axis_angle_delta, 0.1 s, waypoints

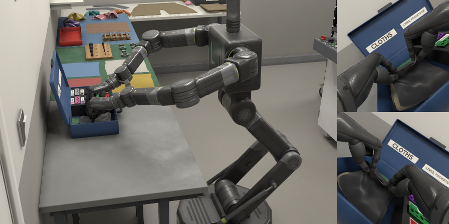R 668 -30 918, 42 25 -87, 84 24 48, 0, tips 15 37 125, 24 48 125, 4 47 126, -10 43 56, -22 42 51. L 669 62 920, 42 -25 -87, -84 25 -48, 0, tips 15 -36 125, 24 -48 125, 8 -48 126, -10 -43 56, -22 -42 51. Base. Camera 673 1883 1808, -17 -88 -44, -98 19 -1

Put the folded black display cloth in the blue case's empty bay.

right position: 0.6 -0.1 -0.2; rotation: -0.79 0.13 -0.60 0.2; thumb: 0.3 2.2 -0.9; index: -0.4 -0.9 -0.4; middle: 0.1 -1.0 -0.6; ring: 0.0 0.0 0.0; little: 0.0 0.0 0.0
left position: 1.0 0.0 0.0; rotation: 0.09 0.48 0.87 0.1; gripper: 0.1; thumb: 0.3 -2.3 -0.8; index: -0.4 1.0 -0.4; middle: -0.3 1.0 -0.5; ring: 0.0 0.0 0.0; little: 0.0 0.0 0.1
base: 0.1 -0.1 0.0
